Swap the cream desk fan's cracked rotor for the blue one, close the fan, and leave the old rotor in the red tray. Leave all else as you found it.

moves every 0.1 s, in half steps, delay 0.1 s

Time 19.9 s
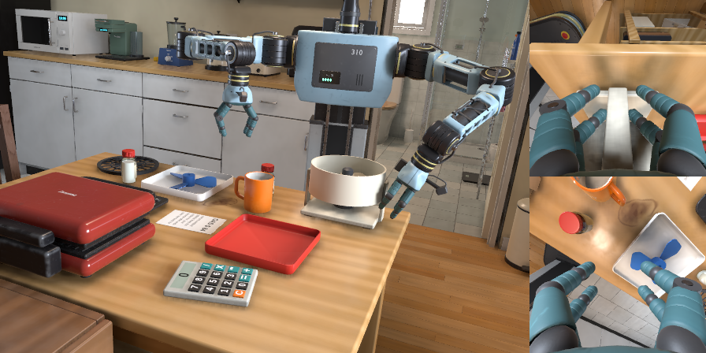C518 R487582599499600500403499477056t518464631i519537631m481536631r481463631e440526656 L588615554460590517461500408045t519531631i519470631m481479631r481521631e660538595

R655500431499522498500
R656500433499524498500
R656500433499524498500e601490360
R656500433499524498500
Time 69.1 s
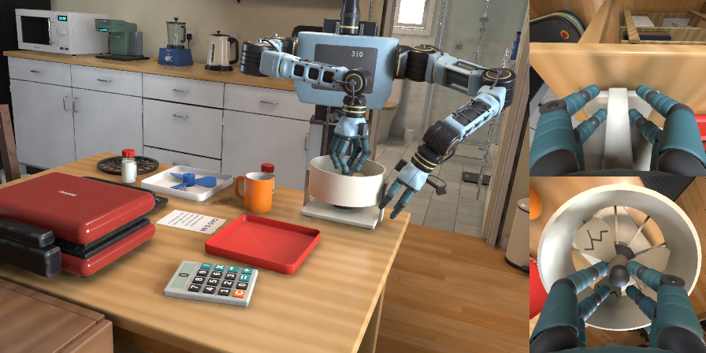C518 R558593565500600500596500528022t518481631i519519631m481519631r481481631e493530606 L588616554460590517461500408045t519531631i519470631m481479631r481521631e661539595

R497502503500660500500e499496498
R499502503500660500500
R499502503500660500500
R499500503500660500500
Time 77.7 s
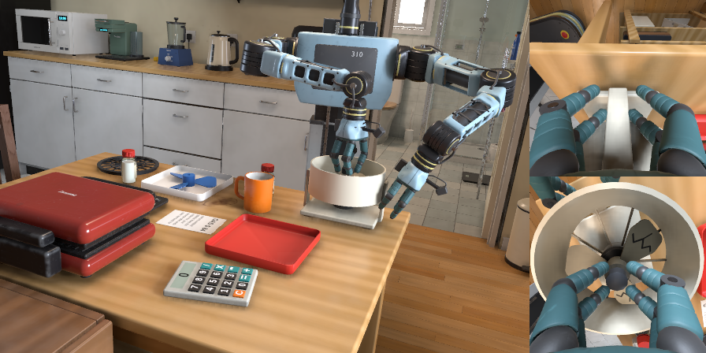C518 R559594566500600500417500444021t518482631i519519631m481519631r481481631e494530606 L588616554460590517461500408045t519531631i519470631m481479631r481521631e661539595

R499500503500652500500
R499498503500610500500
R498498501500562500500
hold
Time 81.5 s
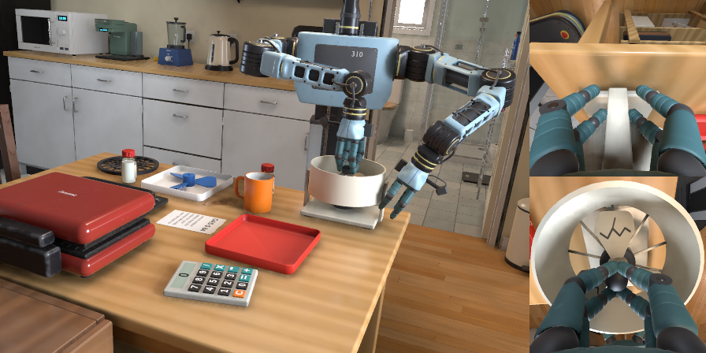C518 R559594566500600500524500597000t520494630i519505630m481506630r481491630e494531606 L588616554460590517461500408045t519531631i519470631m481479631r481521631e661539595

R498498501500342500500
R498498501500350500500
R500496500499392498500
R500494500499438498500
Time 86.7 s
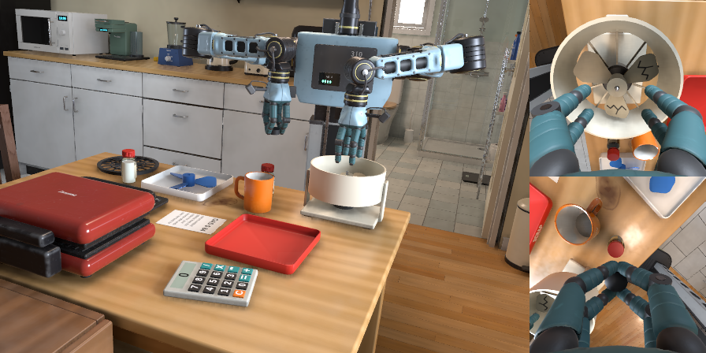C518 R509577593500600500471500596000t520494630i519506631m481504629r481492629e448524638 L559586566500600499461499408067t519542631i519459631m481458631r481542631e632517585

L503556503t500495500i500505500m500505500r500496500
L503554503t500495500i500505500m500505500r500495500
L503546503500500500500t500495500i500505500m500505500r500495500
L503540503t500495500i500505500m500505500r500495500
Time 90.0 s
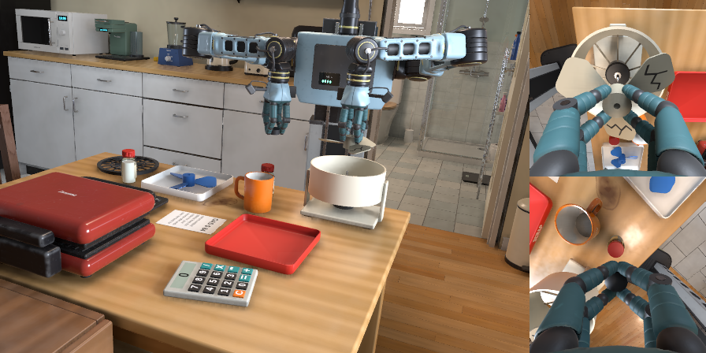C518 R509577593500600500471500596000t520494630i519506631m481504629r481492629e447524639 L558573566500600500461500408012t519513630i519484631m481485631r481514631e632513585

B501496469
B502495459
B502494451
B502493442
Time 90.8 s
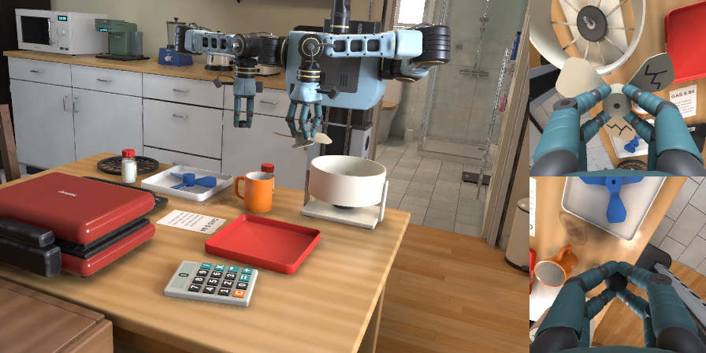C518 R481577614500600500500500600000t520494630i519506631m481504629r481492629e435524679 L520573574500600500436500423012t519513630i519484631m481485631r481514631e593513570

B503490418
B502490418
B502490418
B502490420
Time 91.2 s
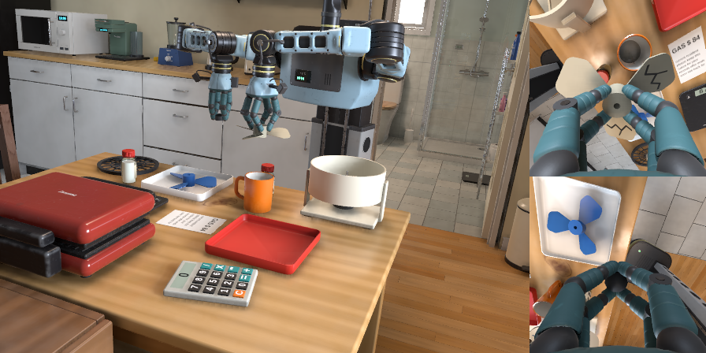C518 R463577637500600500524500597000t520494630i519506631m481504629r481492629e435524711 L492573588500600500419500441012t519513630i519484631m481485631r481514631e562513567

B503491424
B503492429
B502492435
B502493443
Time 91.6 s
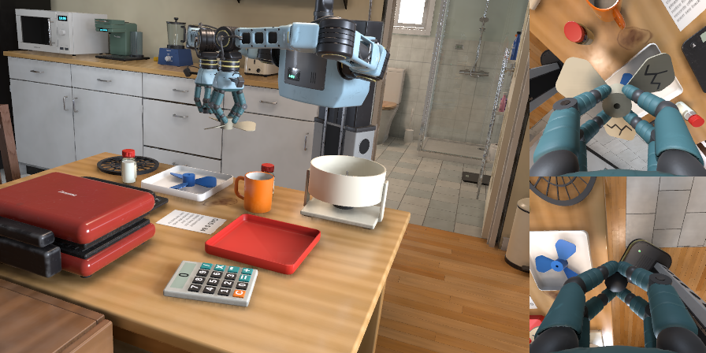C518 R452577661500600500545500589000t520494630i519506631m481504629r481492629e440524739 L469573607500600500408500460012t519513630i519484631m481485631r481514631e534513571

B502494451
B502495460
B501496470
B500498480
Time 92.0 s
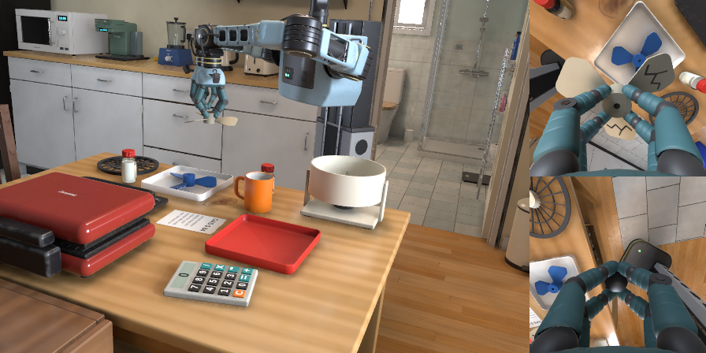C518 R448577677500600500557500582000t520494630i519506631m481504629r481492629e446524754 L458573621500600500404500473012t519513630i519484631m481485631r481514631e519513576

B500499490
hold
hold
hold
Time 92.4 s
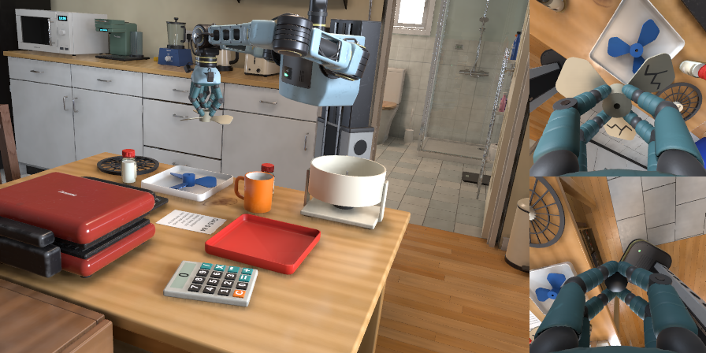C518 R448577680500600500559500581000t520494630i519506631m481504629r481492629e447524756 L456573624500600500403500476012t519513630i519484631m481485631r481514631e517513577

hold
Lt499486494i501525487m501524488r501478488
Li501525487m501524488r501478488
Li501525488m501524488r501478489
Li501524488m501523488r501478489
Li501524488m501523488r501478489
Li501525487m501523488r501478489
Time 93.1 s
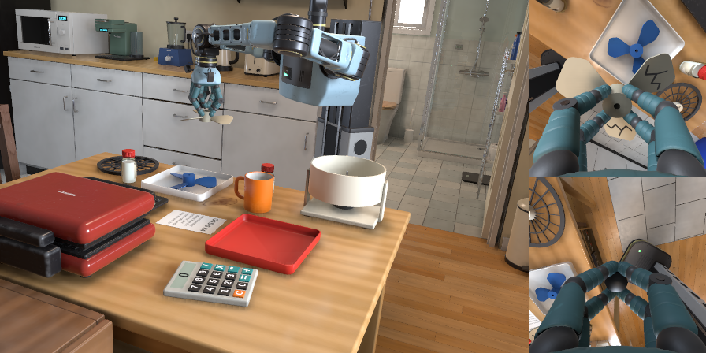C518 R448577679500600500559500581000t520494630i519506631m481504629r481492629e447524756 L456573624500600500403500475012t519513630i519485631m481485631r481514630e517513577

Li501525487m501523488r501478489
Li501524487m501523488r501478489
L502498499i501524488m501523489r501478489
L510498480500496500500i501524488m501523489r501478489
L521498454500492500500i501524488m501523489r501478489
L537498417500484500500i501524488m501523489r501478489
L549500385500474500500i501524488m501523489r501478489e579506438
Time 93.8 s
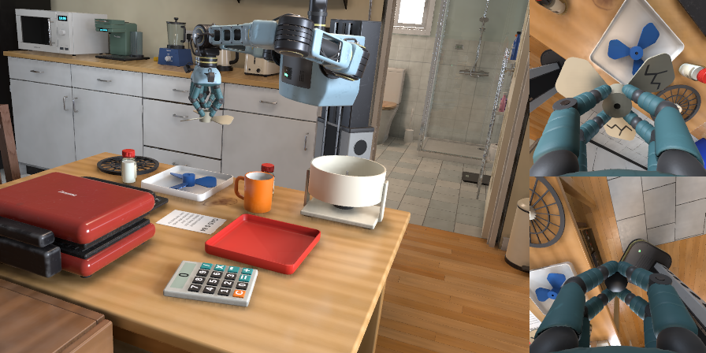C518 R448577680500600500559500581000t520494630i519506631m481504629r481492629e447524756 L458573620500600500404500473012t519513630i519485631m481485631r481514630e521513573

L558500362500464500500i501524488m502523489r502478489e596506435
L563500351500456500500i502524488m502523489r502478489e605506439
L564500347500452500500i502524488m502523489r502478489
L564498347499450498500i502524488m502523489r502478489
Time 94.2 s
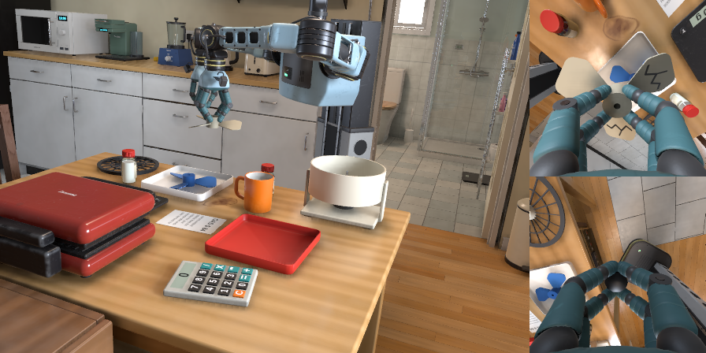C518 R448577679500600500559500581000t520494630i519506631m481504629r481492629e447524756 L466573598499600500411499455012t519513630i519485631m481485631r481514630e538514562

L564498347499450498500i502524488m502523489r502478489
L564500347499448498500i502524488m502523489r502478489
L564500347498448499500i502524488m502523489r502478489e586516482
L564500345498448499500i502525488m502523489r502478489e576514487
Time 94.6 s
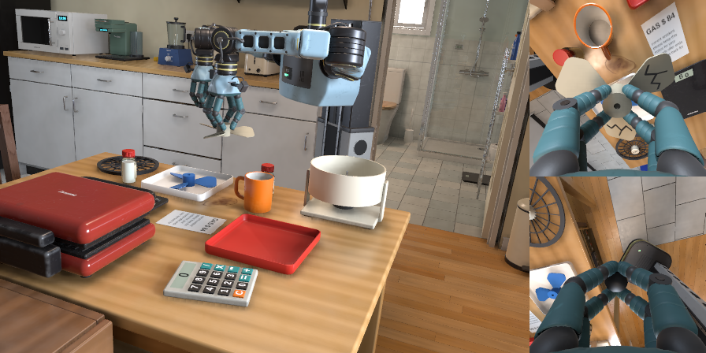C518 R448577679500600500559500581000t520494630i519506631m481504629r481492629e447524756 L476573573500600500427500432012t519513630i519485631m481485631r481514630e553518557

L564504347498448499500i502525488m502523489r502478489e564512492
L563514349501448498500i502525488m502523489r502478489
L562536355501448498500i502525488m502523489r502478489
L558560362498448499500i502525487m502523488r502478489
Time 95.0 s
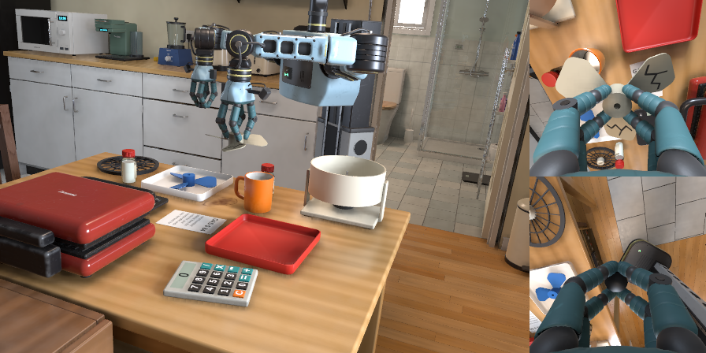C518 R448577679500600500559500581000t520494630i519506631m481504629r481492629e447524756 L486574548500600501450501414012t519513630i519485631m481485631r481514630e563521556

L553584371498450499500i502525487m502523488r502478489
L551600381498452499500i502525488m502523489r502478489
L547608386498460499500i502525488m502523489r502478489
L547612388496468499500i502525487m502523488r502478489
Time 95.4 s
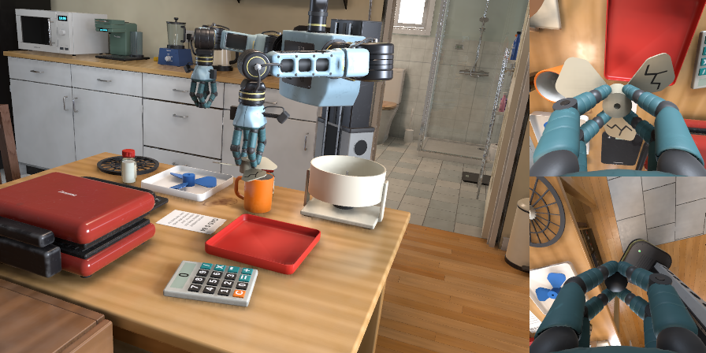C518 R448577679500600500559500581000t520494630i519506631m481504629r481492629e447524756 L494588527500600502475502403012t519513630i519485631m481485631r481514630e565526555

L545612394496478499500i502525487m502523488r502478489e463530498
L541612399i502525487m502523488r502478489e449534505
L532602426t498486495i502525488m502523489r502478489
L519590453496498501500i502525488m502523489r502478489
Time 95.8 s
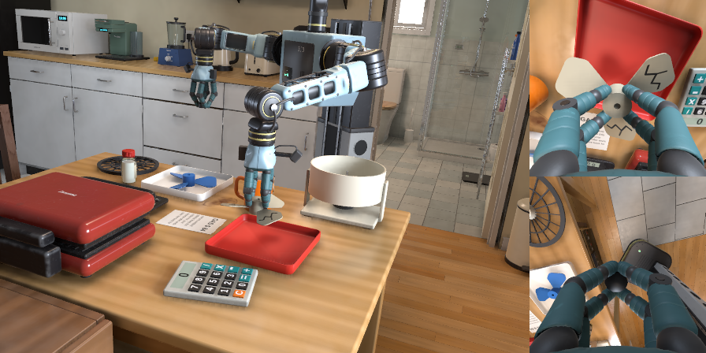C518 R448577679500600500559500581000t520494630i519506631m481504629r481492629e447524756 L501606510500600502487502401012t519513631i519485631m481485631r481514630e558531556

L509572482i502525487m502523488r502478489
L503554495i502524488m502523489r502478489
L501534502t499485494i502524488m502523489r502478489
L499516502i502524488m502523489r502478489
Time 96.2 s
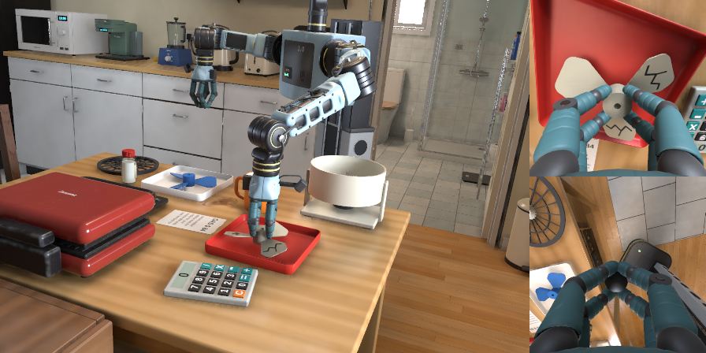C518 R448577679500600500559500581000t520494630i519506631m481504629r481492629e447524756 L503618506500600501488501401013t519514631i519485631m481485631r481514630e554536556

Li502524488m502523489r502478489
Li502524488m502523489r502478489
Li502524488m502523489r502478490
Li502524488m502523489r502478490
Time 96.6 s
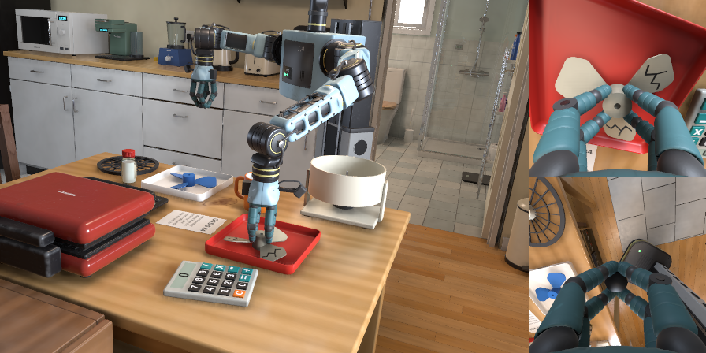C518 R448577679500600500559500581000t520494630i519506631m481504629r481492629e447524756 L503619506500600500487500401013t519514631i519485631m481485631r481514631e554536556

Li502524488m502523489r502478489
Li502524488m502523489r502477489
L501496504i502524488m502523489r502477489
Li502524488m502523489r502478489
Li502524488m502523489r502478489
Li502524488m502523489r502477489
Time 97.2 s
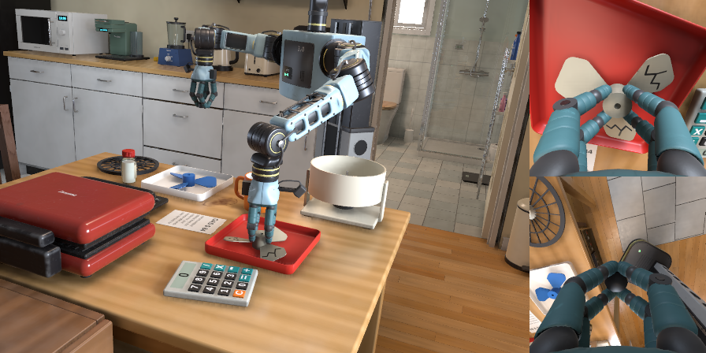C518 R448577679500600500559499581000t520494630i519506631m481504629r481492629e447524756 L503619506500600500488500401013t519514631i519484631m481485631r481515631e554536556

Li502524488m502523489r502477489
Li502524488m502523489r502477489
Li502524488m502523489r502478489
Lt499491496i501515493m501514494r501486494
Lt500498499i500503499m500502499r500498499
L501494502t500502500i500498500m500498500r500502500
L501492502t500504500i500497500m500497500r500504500
L499482504t500509500i500493500m500493500r500507500
L494462509t500522499i500479499m500479499r500521499
L476450520t500525500i500475500m500475500r500525500
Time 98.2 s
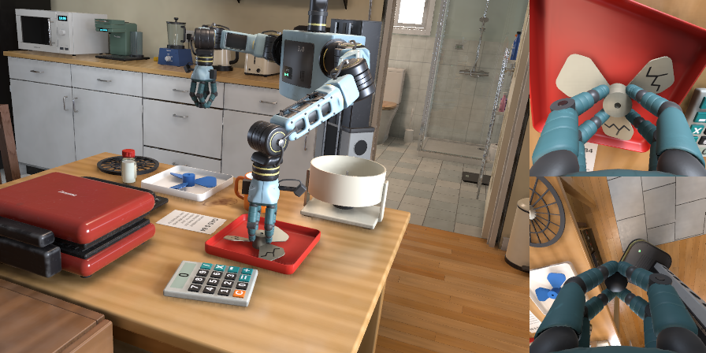C518 R448577679500600500559499581000t520494630i519506631m481504629r481492629e447524756 L503618506500600500487500401027t519521631i519479631m481479631r481521631e555535556

L442450545t500517500i500482500m500482500r500518500
L410462567e457482505
L386476585500498500500i500498500e435488510
L374486592m500499500e419494518
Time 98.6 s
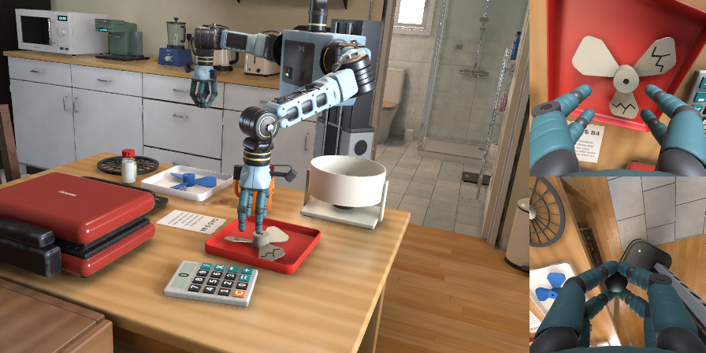C518 R448577679500600500559499581000t520494630i519506631m481504629r481492629e447524756 L493611513500600500488500401068t519542631i519458631m481458631r481541631e551532557

L371490594500494500500e412500526
L373490596500492500500e400500533
L374492599500490500500
L383492605500490500500
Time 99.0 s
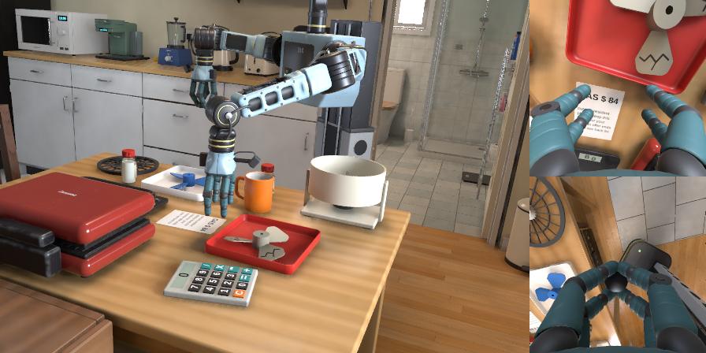C518 R448577679500600500559499581000t520494630i519506631m481504629r481492629e447524756 L472609528501600500491500400068t519542631i519458631m481458631r481542631e536532561

L398494620501490502500
L419492633501488502500
L444492647499488502500e468484518
L463492654499488502500e478480513
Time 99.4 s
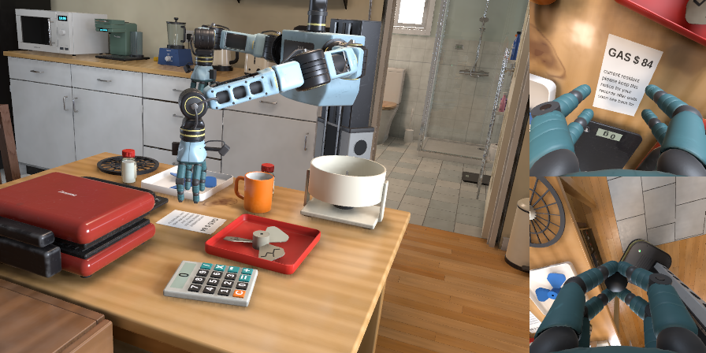C518 R448577679500600500559499581000t520494630i519506631m481504629r481492629e447524756 L455609547500600500497500400068t519542631i519458631m481458631r481542631e526531566

L476494657500488500500e479480515
L482494659502488501500e472484519
L482494659502488501500e462484527
L483494657502490501500
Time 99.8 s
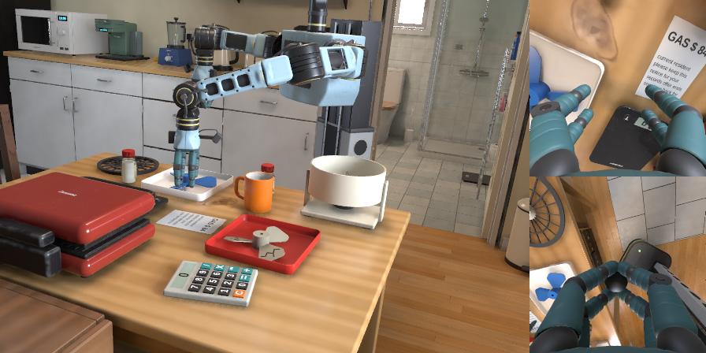C518 R448577679500600500559499581000t520494630i519506631m481504629r481492629e447524756 L450608572500600499504499400068t519542631i519458631m481458631r481542631e522528569

L483494655502490501500
L487494641502490501500
L489496617
L492496585e469500531
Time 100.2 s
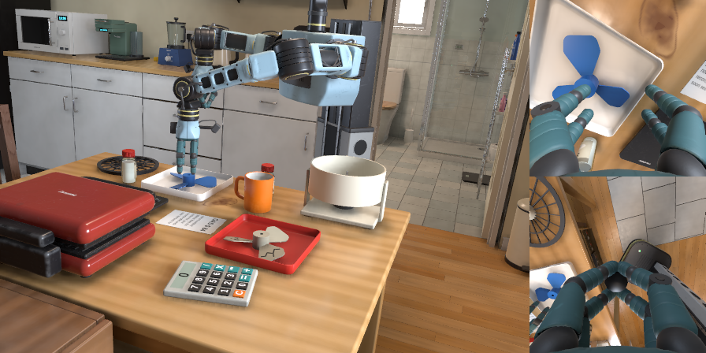C518 R448577679500600500559500581000t520494630i519506631m481504629r481492629e447524756 L447607597500600499510499400068t519542631i519458631m481458631r481542631e516527575

L497498549502498501500e480494521
Le489496511
hold
L502498501
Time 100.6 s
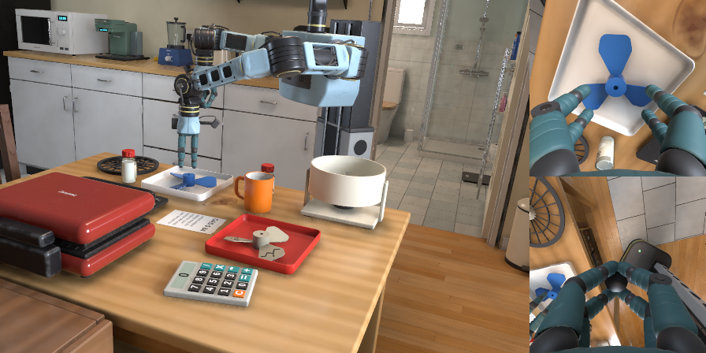C518 R448577680500600500559500581000t520494630i519506631m481504629r481492629e447524756 L446607605500600500511500401068t519542631i519458631m481458631r481542631e513526577

hold
L502500501t500497500i500503500m500504500r500496500
L504514501t500496500i500505500m500505500r500495500
L504534501t500496500i500505500m500505500r500495500
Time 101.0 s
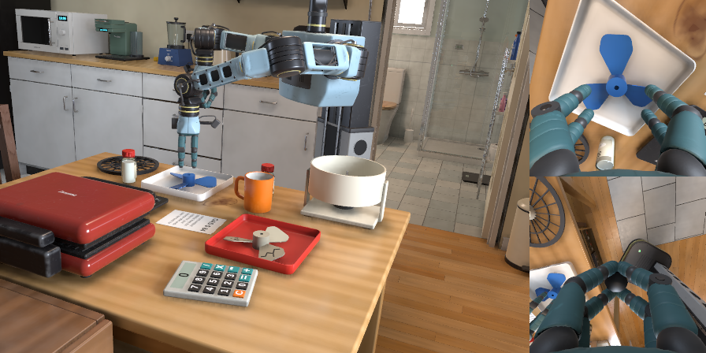C518 R448577679500600500559500581000t520494630i519506631m481504629r481492629e447524756 L446607605500600500511500401064t519540631i519460631m481460631r481539631e513526577

L506548502t500496500i500505500m500505500r500495500
L505550503t500495500i500505500m500505500r500495500
L505544503t500495500i500505500m500505500r500495500
L504536501t500495500i500505500m500505500r500495500
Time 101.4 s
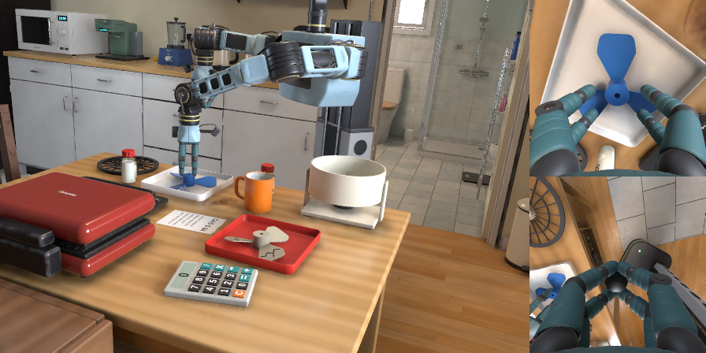C518 R448577679500600500559500581000t520494630i519506631m481504629r481492629e447524756 L447615606500600500511500401053t519535631i519466631m481466631r481534631e512530578

L504528501t500495500i500505500m500505500r500495500
L502520501t500495500i500505500m500505500r500495500
L502512501t500494500i500505500m500505500r500495500
Lt500494500i500505500m500505500r500495500
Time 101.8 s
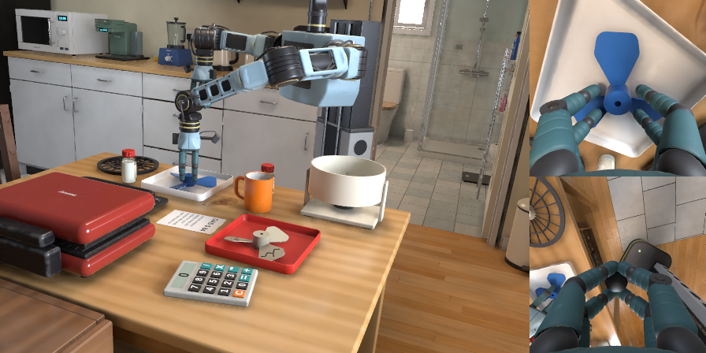C518 R448577679500600500559500581000t520494630i519506631m481504629r481492629e447524756 L447619606500600500511500401041t519528631i519471631m481471631r481528631e512533579

Lt500494500i500505500m500505500r500495500
Lt500494500i500505500m500505500r500495500
Lt500494500i500505500m500505500r500495500
Lt500494500i500505500m500505500r500495500
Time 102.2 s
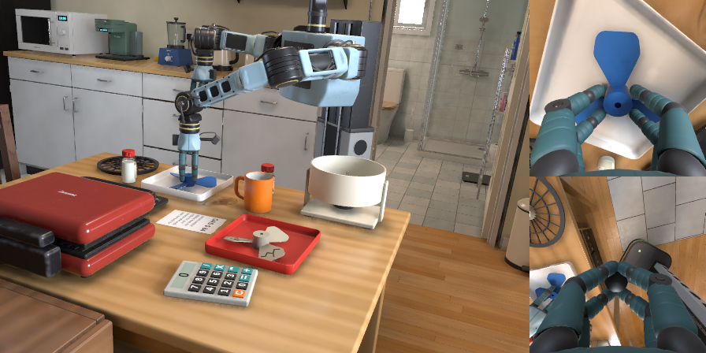C518 R448577679500600500559500581000t520494630i519506631m481504629r481492629e447524756 L447619606500600500511500401028t519521631i519477631m481477631r481523631e512533579

Lt500494500i500505500m500505500r500495500
Lt500494500i500505500m500505500r500495500
Lt500494500i500505500m500505500r500495500
Lt500499500i500503500m500501500r500495500
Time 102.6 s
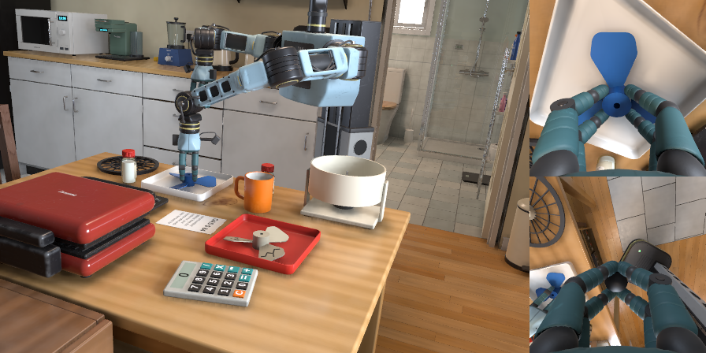C518 R448577679500600500559500581000t520494630i519506631m481504629r481492629e447524756 L447619606500600500511500401017t519515632i519482632m481482631r481517631e512533579

L502488499i500500499r500495500
L502474499t499493497i500509497m500509497r500493497
L502456499t499486494i500518493m500518493r500486493
Re499500498 L504440501t500486494i500520492m500520492r500484492e505468495
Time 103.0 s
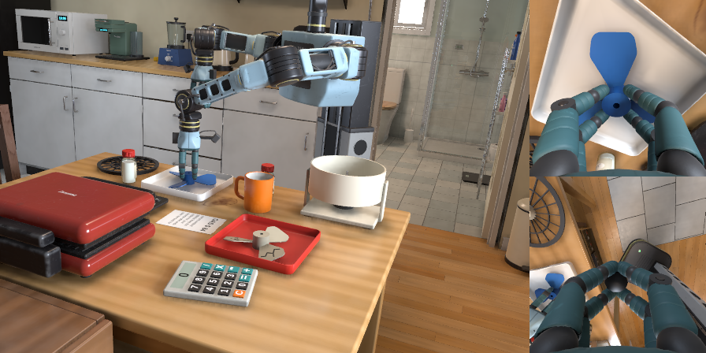C518 R448577679500600500559500581000t520494630i519506631m481504629r481492629e447524756 L447616606500600500511500401014t519513631i519483631m481483631r481514631e512531578

L504418501i500520492m500520492r500484493e506454493
L502398501t500486494i500522490m500522490r500482492
L502382501t499485493i500524489m500523489r500480490
L502374501t499484493i500524488m500524488r500479490
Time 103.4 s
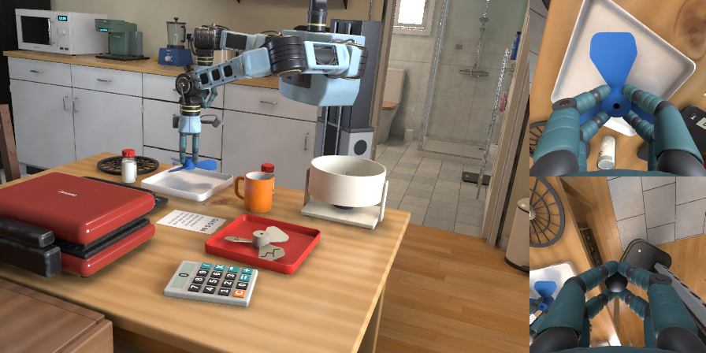C518 R448577679500600500559500581000t520494630i519506631m481504629r481492629e447524756 L447601606499600500511500401012t519512630i519484631m481484631r481514630e514523576

L502372501
L504376501m500524489e510448503
L502392501e507454506
L502412501e504462507
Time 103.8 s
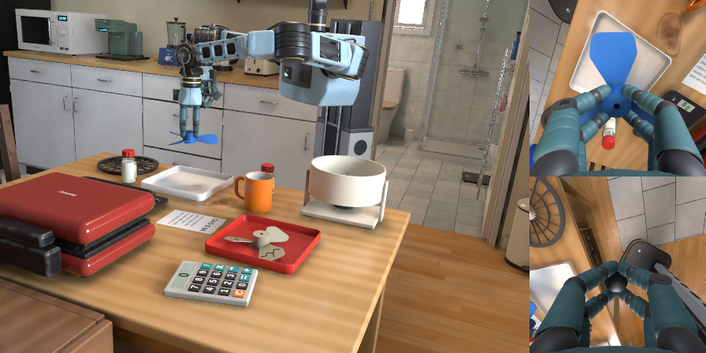C518 R448577679500600500559499581000t520494630i519506631m481504629r481492629e447524756 L447582606499600500511500401012t519512630i519484631m481484631r481514630e517515575

L502442501
L502468501
hold
hold
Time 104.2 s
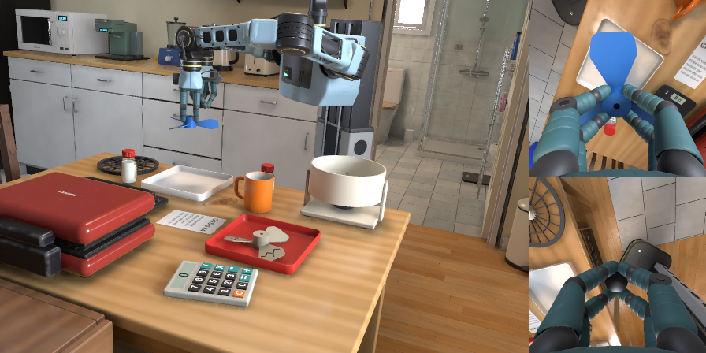C518 R448577679500600500559500581000t520494630i519506631m481504629r481492629e447524756 L447574606500600500511500401012t519512630i519484631m481484631r481514630e518512576

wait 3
L504500499
L505500497
hold
hold
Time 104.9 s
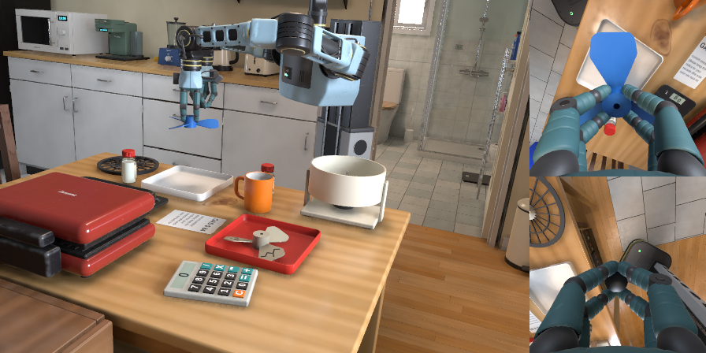C518 R448577679500600500559500581000t520494630i519506631m481504629r481492629e447524756 L447574605500600500511500401012t519512630i519484631m481484631r481514630e518512576

hold
hold
B500500504
B499501512
B499503523
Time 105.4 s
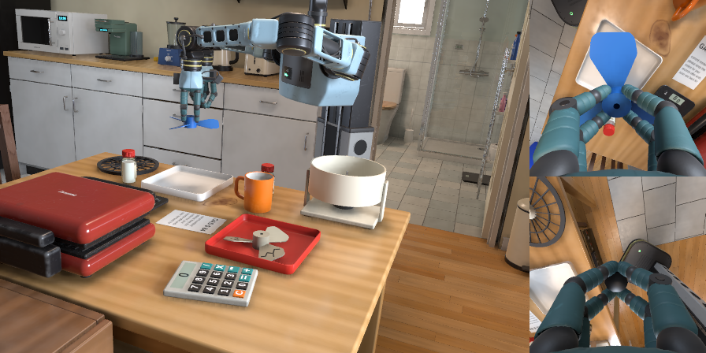C518 R448577678500600500558500582000t520494630i519506631m481504629r481492629e446524754 L448574604500600500513500401012t519512630i519484631m481484631r481514630e520512575

B498505534
B498506544
B497506552
B497507560
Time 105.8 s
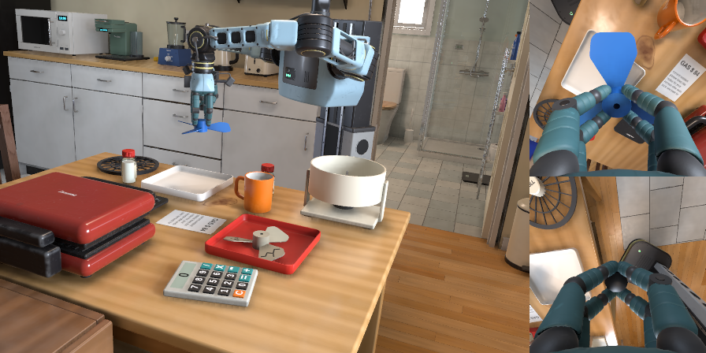C518 R452577664500600500547500588000t520494630i519506631m481504629r481492629e441524739 L461574590500600500525500403012t519512630i519484631m481484631r481514630e535512570

B497508567
B496509573
B496509577
B495509580
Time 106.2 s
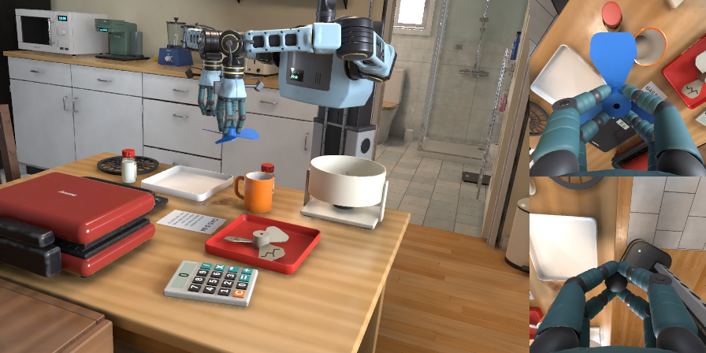C518 R461577641500600500528499596000t520494630i519506631m481504629r481492629e435524712 L486574571500600500544500410012t519512630i519484631m481484631r481514630e562512567

B496509582
B495510583
B496510582
Lt499485494 B496510579
